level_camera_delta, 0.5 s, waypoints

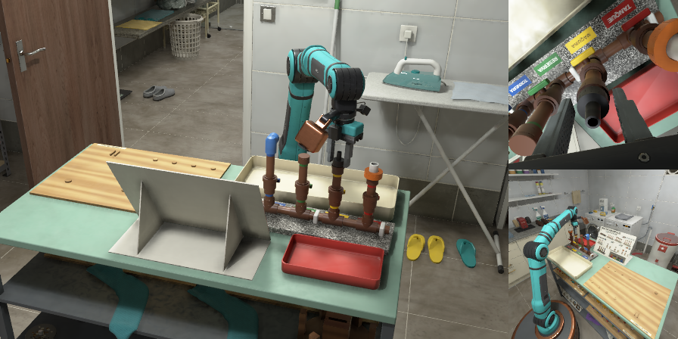R 249 713 1458, 0 100 1, 76 1 -64, 43. Base. Camera 1811, 1 46 89, 100 -2 0

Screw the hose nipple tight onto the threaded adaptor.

R500500500500508500457 B500500500
